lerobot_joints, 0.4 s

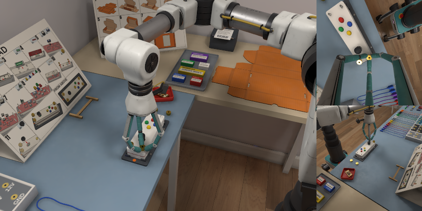R joints 99 21 -92 99 -89 88 132, 473 41 851, 0 0 -100, -59 81 0, 12, tips 0 -12 198, 11 7 198, -10 6 199. Torso joints 255. Base. Camera 197 564 1470, 31 -72 -62, -92 -40 1
{"j1.pos": 99.1, "j2.pos": 21.3, "j3.pos": -92.2, "j4.pos": 99.3, "j5.pos": -88.8, "j6.pos": 88.1, "j7.pos": 132.0, "grip.pos": 7, "thumb_x.pos": 0.0, "thumb_y.pos": -12.4, "thumb_z.pos": 198.4, "index_x.pos": 10.6, "index_y.pos": 7.1, "index_z.pos": 198.4, "middle_x.pos": -10.5, "middle_y.pos": 6.4, "middle_z.pos": 198.9, "t1.pos": 255.1, "forward.pos": 0.0, "left.pos": 0.0, "turn_left.pos": 0.0}

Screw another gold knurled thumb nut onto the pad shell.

{"j1.pos": 99.1, "j2.pos": 21.4, "j3.pos": -92.0, "j4.pos": 99.2, "j5.pos": -88.5, "j6.pos": 88.4, "j7.pos": 152.8, "grip.pos": 8, "thumb_x.pos": 0.0, "thumb_y.pos": -13.8, "thumb_z.pos": 198.4, "index_x.pos": 11.5, "index_y.pos": 7.9, "index_z.pos": 198.6, "middle_x.pos": -12.2, "middle_y.pos": 7.7, "middle_z.pos": 199.0, "t1.pos": 255.2, "forward.pos": -0.1, "left.pos": 0.1, "turn_left.pos": 0.0}
